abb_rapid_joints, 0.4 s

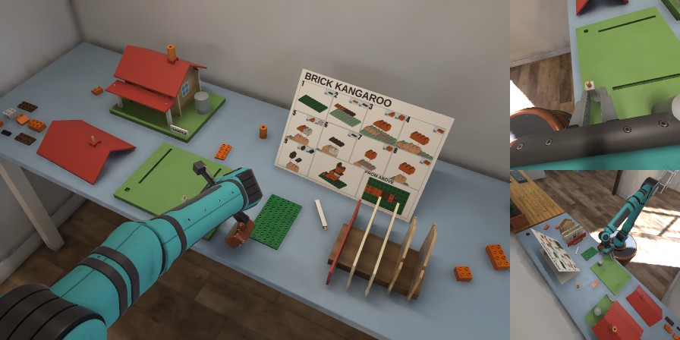R joints -11 -6 127 50 67 68, 506 250 69, -11 70 -70, 99 16 0, 17. Base. Camera 51 -311 977, 54 41 -74, 60 -80 0
MoveAbsJ [-11.3,-5.7,127.2,50.4,67.0,67.9], vmax, fine, tool0;
g_MoveTo 17.1;
Set_base [0.0,0.0,0.0];

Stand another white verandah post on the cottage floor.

MoveAbsJ [-6.6,-6.6,124.2,47.1,72.3,65.5], vmax, fine, tool0;
g_MoveTo 34.0;
Set_base [0.1,-0.1,0.0];
